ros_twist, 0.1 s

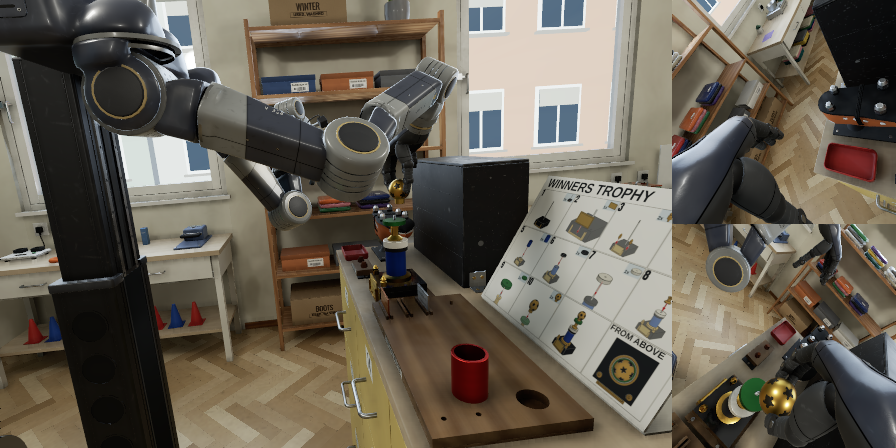R 514 60 262, -1 0 -100, -27 96 0, 39, tips 15 19 124, 24 73 125, 6 72 125, -10 43 56, -22 42 51. L 375 430 260, 0 0 -100, -72 -69 0, 96, tips 15 12 123, 21 -106 124, 4 -106 125, -13 -107 122, -28 -104 102. Base. Camera 287 -770 361, 9 98 -20, 99 -11 -7

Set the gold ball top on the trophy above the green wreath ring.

right_twist: {linear: {x: -0.024, y: 0.049, z: -0.035}, angular: {x: 0.02, y: -0.03, z: 0.41}}
right_gripper: {position: 0.024}
right_thumb: {thumb_x: 0.000, thumb_y: 0.000, thumb_z: 0.000}
right_index: {index_x: 0.000, index_y: 0.000, index_z: 0.000}
right_middle: {middle_x: 0.000, middle_y: 0.000, middle_z: 0.000}
right_ring: {ring_x: 0.000, ring_y: 0.000, ring_z: 0.000}
right_little: {little_x: 0.000, little_y: 0.000, little_z: 0.000}
left_twist: {linear: {x: 0.000, y: 0.000, z: 0.000}, angular: {x: 0.00, y: 0.00, z: 0.00}}
left_gripper: {position: 0.096}
left_thumb: {thumb_x: 0.000, thumb_y: 0.000, thumb_z: 0.000}
left_index: {index_x: 0.000, index_y: 0.000, index_z: 0.000}
left_middle: {middle_x: 0.000, middle_y: 0.000, middle_z: 0.000}
left_ring: {ring_x: 0.000, ring_y: 0.000, ring_z: 0.000}
left_little: {little_x: 0.000, little_y: 0.000, little_z: 0.000}
cmd_vel: {linear: {x: 0.000, y: 0.000}, angular: {z: 0.00}}
